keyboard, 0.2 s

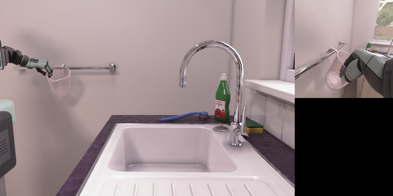R -568 118 1458, 27 78 56, 95 -31 -2, 0, tips 17 37 123, 21 51 125, 5 49 123, -12 49 122. Camera 1228, 0 17 99, 100 0 0

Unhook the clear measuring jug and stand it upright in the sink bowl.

> a1 r26 s18
